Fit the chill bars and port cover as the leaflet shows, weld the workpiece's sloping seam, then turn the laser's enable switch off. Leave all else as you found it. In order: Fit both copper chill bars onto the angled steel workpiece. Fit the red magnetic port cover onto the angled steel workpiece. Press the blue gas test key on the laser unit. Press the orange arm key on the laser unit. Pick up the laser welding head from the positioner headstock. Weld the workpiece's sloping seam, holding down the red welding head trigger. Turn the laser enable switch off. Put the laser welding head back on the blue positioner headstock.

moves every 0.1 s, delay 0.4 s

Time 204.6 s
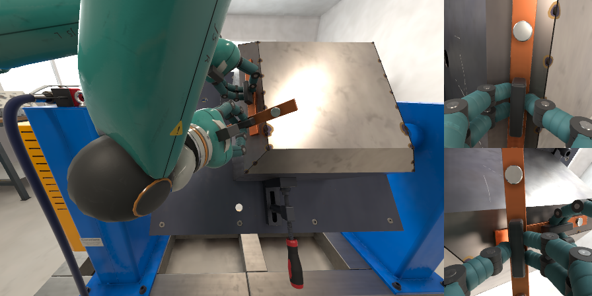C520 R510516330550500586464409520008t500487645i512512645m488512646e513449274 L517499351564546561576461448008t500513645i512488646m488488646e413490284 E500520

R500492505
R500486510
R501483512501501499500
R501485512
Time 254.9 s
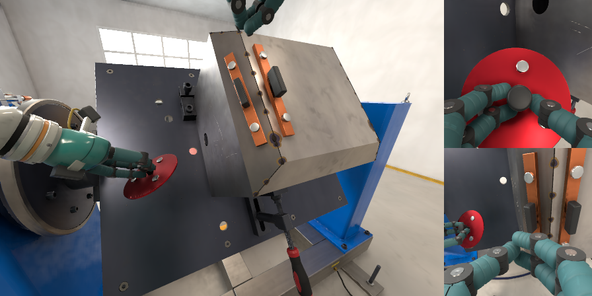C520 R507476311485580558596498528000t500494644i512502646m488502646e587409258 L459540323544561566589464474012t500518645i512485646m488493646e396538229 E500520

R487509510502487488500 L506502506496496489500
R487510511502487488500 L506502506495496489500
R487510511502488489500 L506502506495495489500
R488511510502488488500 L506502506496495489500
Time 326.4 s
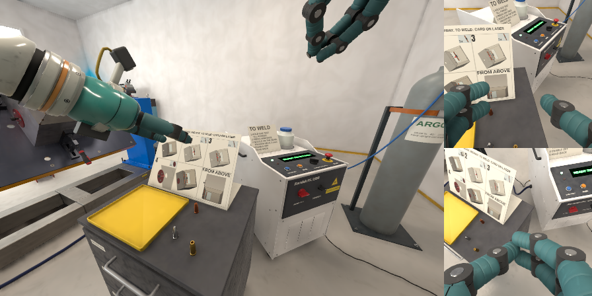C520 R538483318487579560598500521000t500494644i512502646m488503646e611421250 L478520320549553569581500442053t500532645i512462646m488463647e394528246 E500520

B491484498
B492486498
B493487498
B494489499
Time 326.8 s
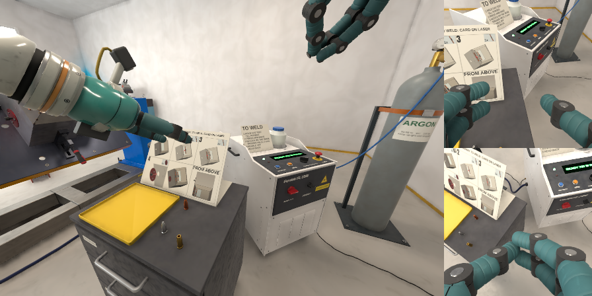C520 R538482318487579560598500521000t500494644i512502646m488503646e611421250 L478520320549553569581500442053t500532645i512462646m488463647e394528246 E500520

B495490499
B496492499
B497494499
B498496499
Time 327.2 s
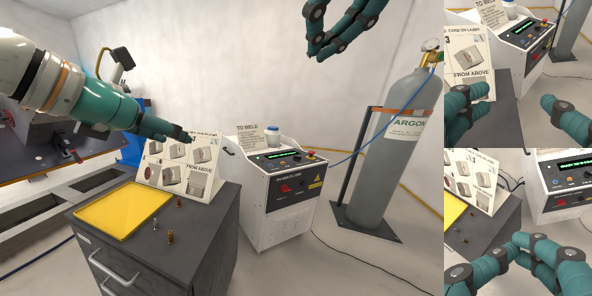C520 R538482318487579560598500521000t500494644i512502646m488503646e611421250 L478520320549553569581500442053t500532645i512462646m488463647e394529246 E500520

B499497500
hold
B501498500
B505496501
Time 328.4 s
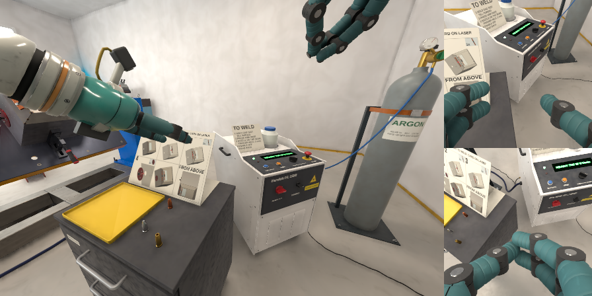C520 R538482318487579560598500521000t500494644i512502646m488503646e611421250 L478520320549553569581500442053t500532645i512462646m488463647e394529246 E500520

B541468511
B544466512
B546465512
B547464512
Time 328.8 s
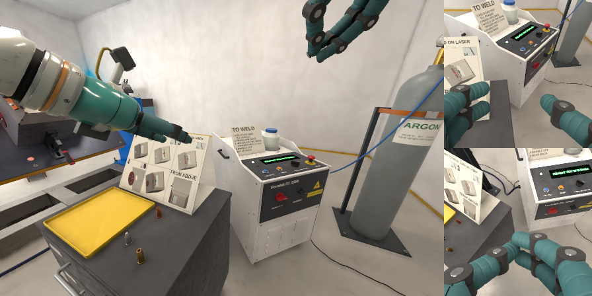C520 R538482318487579560598500521000t500494644i512502646m488503646e611421250 L478520320549552569581500442053t500532645i512462646m488463647e394528246 E500520

B548463513
B548462513
B548462513
B548463513
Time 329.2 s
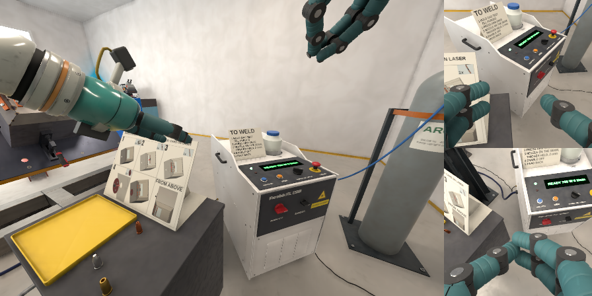C520 R538482318487579560598500521000t500494644i512502646m488503646e611421250 L478520320549553569581500442053t500532645i512462646m488463647e394528246 E500520

B547463513
B546464512
B544466511
B542468511
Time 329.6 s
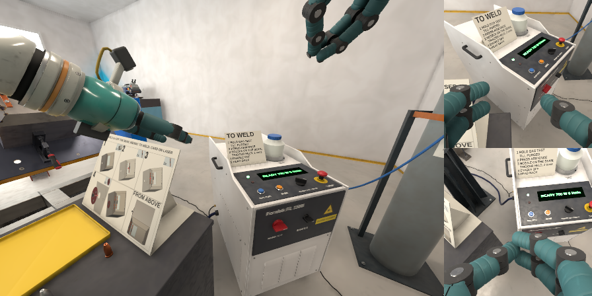C520 R538483318487579560598500521000t500494644i512502646m488503646e611421250 L478520320549553569581500442053t500532645i512462646m488463647e394528246 E500520

B539470510
B535472510
B532474509
B529477508
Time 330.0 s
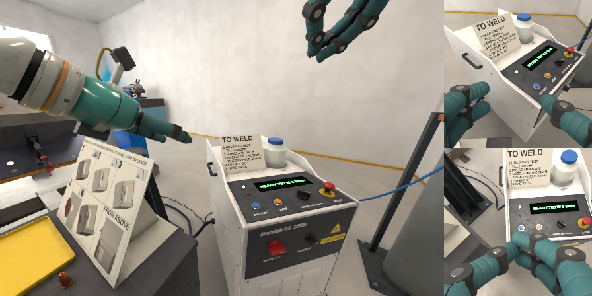C520 R538483318487579560598500521000t500494644i512502646m488503646e611421250 L478520320549553569581500442053t500532645i512462646m488463647e394528246 E500520

B524481506
B520485505
B516488504
B511491503
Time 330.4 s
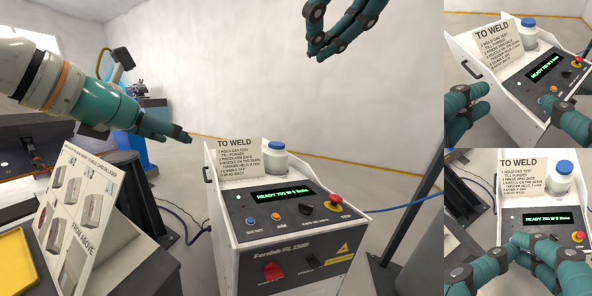C520 R538483318487579560598500521000t500494644i512502646m488503646e611421250 L478520320549553569581500442053t500532645i512462646m488463647e394528246 E500520

B506495502
hold
hold
hold
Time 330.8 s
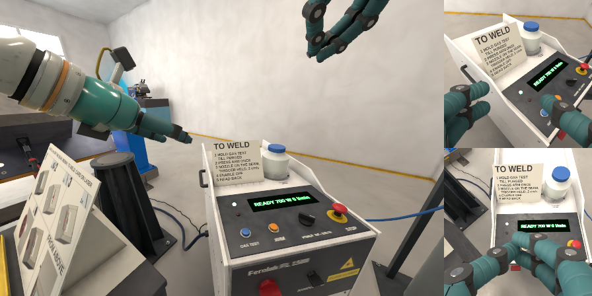C520 R538483318487579560598500521000t500494644i512502646m488503646e611421250 L478520320549553569581500442053t500532645i512462646m488463647e394528246 E500520

hold
hold
R498510500
R494522500499500500500
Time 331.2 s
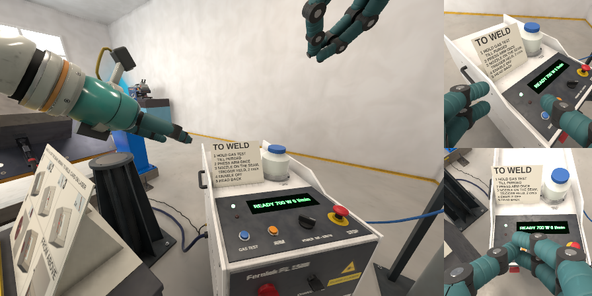C520 R538482318487579560598500521000t500494644i512502646m488503646e611421250 L478520320549553569581500442053t500532645i512462646m488463647e394528246 E500520

R491535501
R489544502499499500500e486509524
R488548501498499500500
R488548501
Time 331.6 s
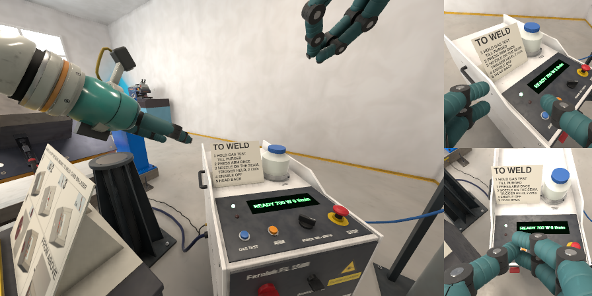C520 R538484318487579560598500521000t500494644i512502646m488503646e611421251 L478520320549553569581500442053t500532645i512462646m488463647e394528246 E500520

R488548501499500500500
R488548501498500500500e483522528
R488548501e481525527
R488548501499499500500e482531526
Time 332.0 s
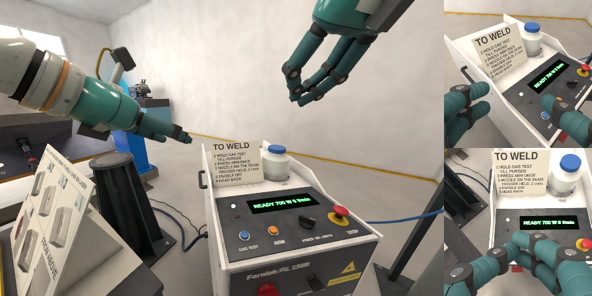C520 R533502318487580558598500522000t500494644i512502646m488503646e605425261 L478520320549553569581500442053t500532645i512462646m488463647e394528246 E500520

R489548501498499500500e483533523
R489548502e483535521
R488547502499500500500e482536519
R488547500498500500500e483537516
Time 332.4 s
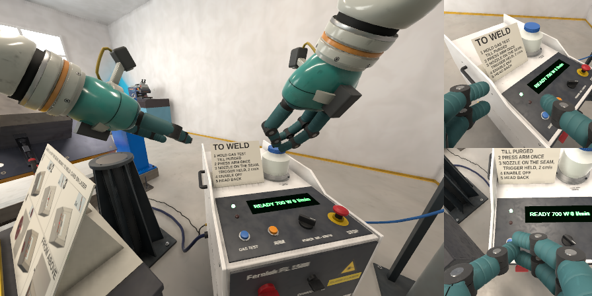C520 R528524319487582556598500522000t500494644i512502646m488503646e597436274 L478520320549553569581500442053t500532645i512462646m488463647e394528246 E500520

R490538500e487530511
R493526501
R497514500
R499504500500499500500
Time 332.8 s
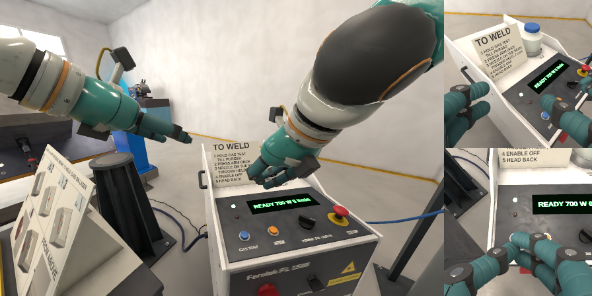C520 R523545320488583554597500523000t500494644i512502646m488503646e589451283 L478520320549553569581500442053t500532645i512462646m488463647e394529246 E500520

hold
hold
R499508505
R498518510
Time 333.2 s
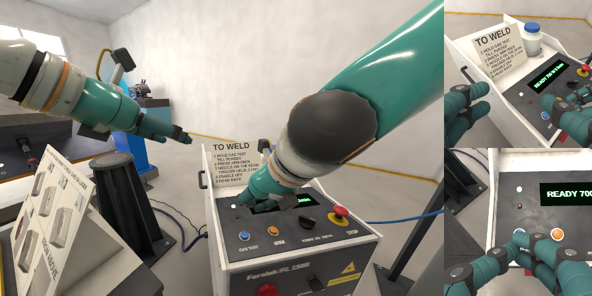C520 R520558320487584553597500523000t500494644i512502646m488503646e585461287 L478521320549553569581500442053t500532645i512462646m488463647e394529246 E500520

R497528514
R495535518e487526505
R495537519e485528505
R496536516e486528503
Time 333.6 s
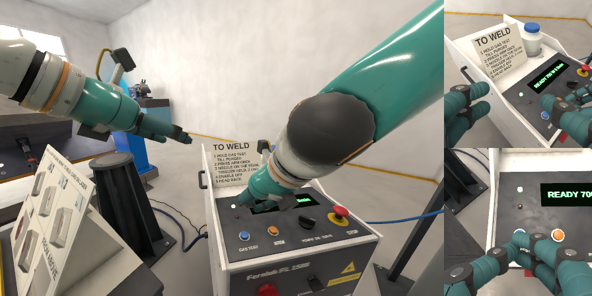C520 R520559321487584553597500524000t500494644i512502646m488503646e584462287 L478520320549553569581500442053t500532645i512462646m488463647e394529246 E500520

R497534512500501500500
R498530509
R498524506
R499517504
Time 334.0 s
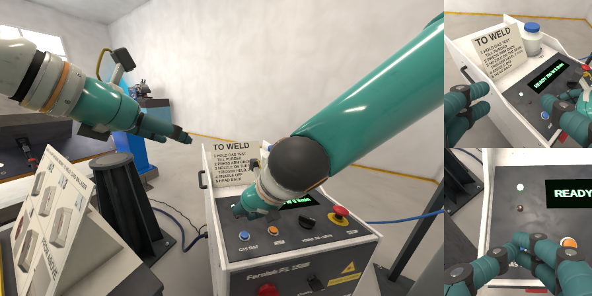C520 R518573328487584553597500524000t500494644i512502646m488503646e579473289 L478520320549553569581500442053t500532645i512462646m488463647e394529246 E500520

R500508502
R500503500
hold
hold
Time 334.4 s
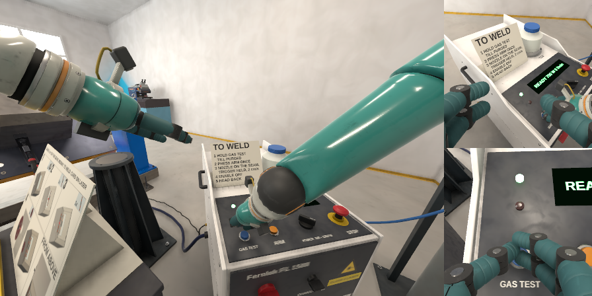C520 R517586332488584553597500523000t500494644i512502646m488503646e575484289 L478520320549553569581500442053t500532645i512462646m488463647e394528246 E500520

hold
R500502500
R500504500
R499506500
R499506500
R500507500
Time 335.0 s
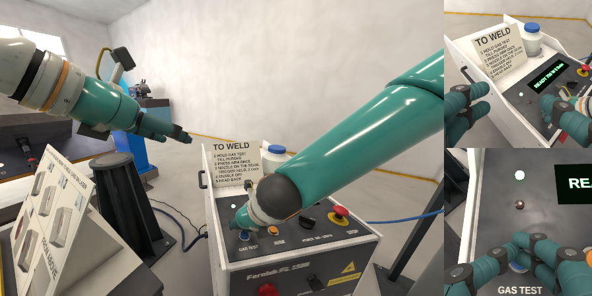C520 R517588333488584553597500523000t500494644i512502646m488503646e574486289 L478520320549553569581500442053t500532645i512462646m488463647e394528246 E500520

R500508499
R499500499
hold
hold
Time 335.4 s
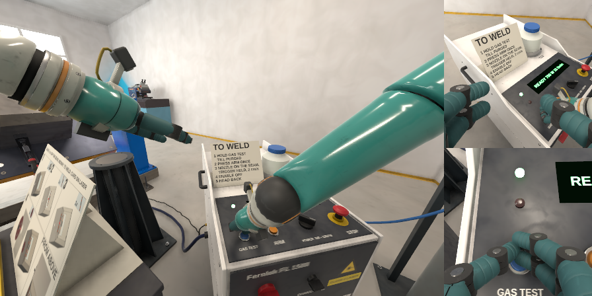C520 R517590333488584553597500523000t500493644i512502646m488503646e574487288 L478520320549553569581500442053t500532645i512462646m488463647e394529246 E500520

hold
hold
hold
hold
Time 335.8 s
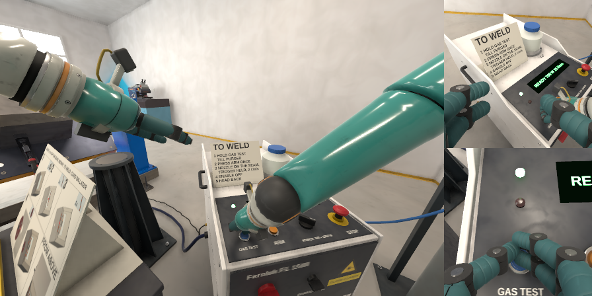C520 R517590333488584553597500523000t500493645i512502646m488502646e574487288 L478521320549553569581500442053t500532645i512462646m488463647e394529246 E500520

R500502499
hold
hold
hold
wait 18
